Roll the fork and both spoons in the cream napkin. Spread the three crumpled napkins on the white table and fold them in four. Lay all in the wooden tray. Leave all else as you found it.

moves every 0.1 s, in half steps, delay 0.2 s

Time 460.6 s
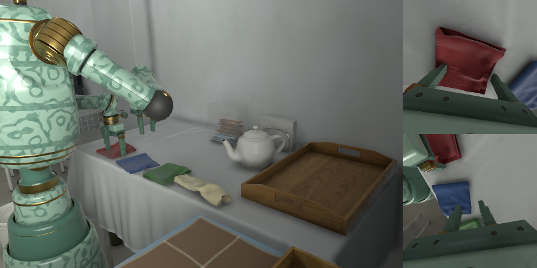C518 R441598554500600500575500566040e462556487 L400625572501600499575498433102e333569603

R494498506499534499500e497502509 L499454501499500499500
R492500506499536499500 L489452509500504500500
R490500507500538500500 L475454520501508501496
R486500512500536500500 L460454536501514501500
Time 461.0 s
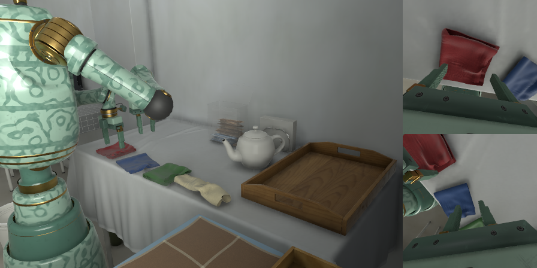C518 R440598555500600500588500548040e462556488 L399616572503600498574497433099e333567605

R481502515500534500497 L444454549501518501497
R474506519500532500497 L432454557503522503500e439464547
R467510523500532500500 L425454561502524504500e429462543
R460514528500532500500 L425458561502526504500
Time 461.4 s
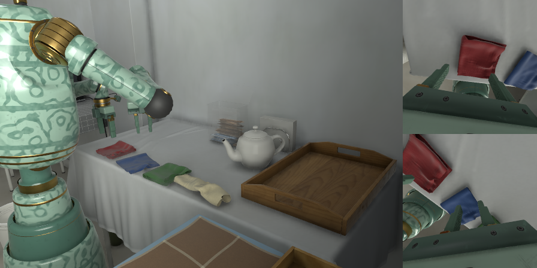C518 R436599558500600500597500524037e462555491 L390607581502600499567498425092e327561614

R453516532500532500500 L425462561503526503496
R450516535500532500500 L425466558501526501500
R447516535500532500500e464518540 L422466555500526503500
R447518535501530499500 L416468556500526503500
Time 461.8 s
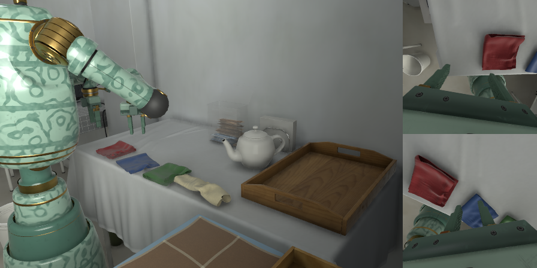C518 R428602564500600499600500500037e458557499 L374598594501600500551500414088e310553622

R447518532501528499497 L411470556501528501497
R451518531501528501500 L405470556501530501500
R454518528501528501500 L405470553500530500500
R455518526500528500500 L408472550500530500500
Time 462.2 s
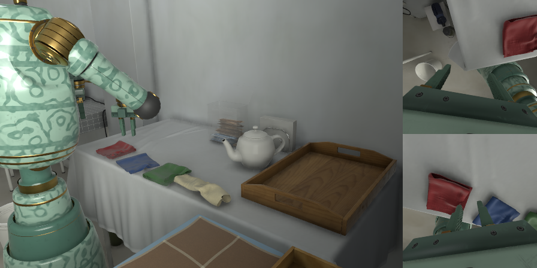C518 R416606572500600499597499477034e450560508 L356591606500600500533500405085e289540625

R454518525500526500500 L415476546501528501496
R450518527503528500500 L425478541501524501500
R448520528503530500497 L437482534500520500500
R450522527500528500500e450512524 L452486524500516500500
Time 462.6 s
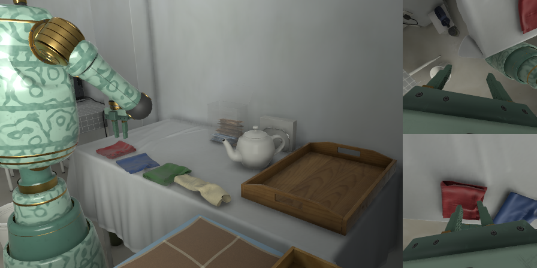C518 R407611578500600499591500458034e442562515 L337585616500600500512500401081e267518620

R452520524500526500500 L469492515500510500500
R458518521501524501500 L485496507
R464514518503520500500
R473510513501514499500
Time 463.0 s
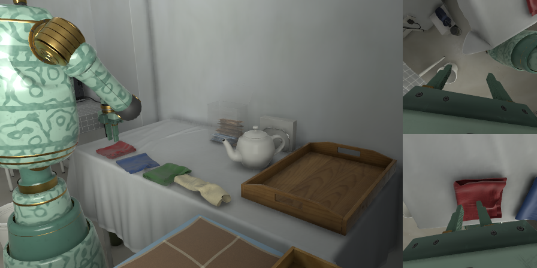C518 R396615584500600499580499440031e432564520 L328583621501600500502500400081e260502615

R482506507500508500500
R492504503501504501500
hold
R500498500
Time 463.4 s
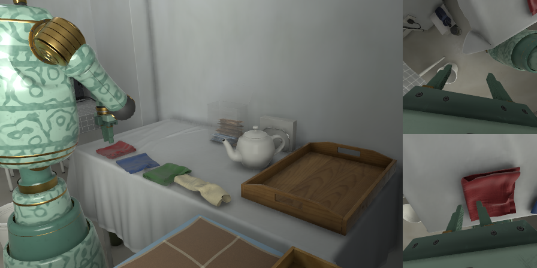C518 R391618586500600500574500432031e426564523 L328583621501600500502500400081e260501615

R500498500500500500500
R500500500
R500504500
R500508500499500499500
R501514499497500497500
